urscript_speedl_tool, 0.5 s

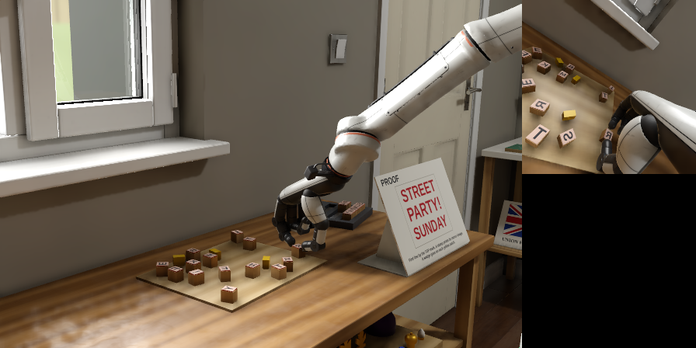R 89 446 1279, 0 100 0, -65 0 76, 12, tips 25 43 154, 25 91 156, 9 62 105, -14 57 94, -30 55 85. Base. Camera 1218, 0 21 98, 100 -1 0

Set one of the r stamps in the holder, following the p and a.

speedl(in_tool([0.000, 0.000, 0.000, 0.00, 0.00, 0.00]), a=5)
rq_move(247)
set_thumb([0.000, 0.010, 0.000])
set_index([0.001, -0.013, 0.000])
set_middle([0.000, 0.000, 0.000])
set_ring([0.000, 0.000, 0.000])
set_little([0.000, 0.000, 0.000])
set_base([0.000, 0.000, 0.000])
